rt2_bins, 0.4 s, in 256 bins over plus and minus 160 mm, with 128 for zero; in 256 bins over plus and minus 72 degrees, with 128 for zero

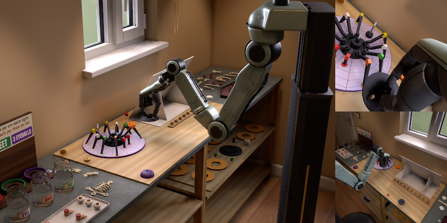R 554 -198 139, -2 4 -100, 96 -28 -3, 12, tips 19 35 148, 21 78 150, 8 54 76, -13 51 67. Base. Camera 281 1857 979, 9 -92 -37, -100 -10 1

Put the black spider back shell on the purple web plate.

0 204 165 127 129 129 128 255 128 128 128 128 128 128 128 128 128 128 128 128 128 128 128
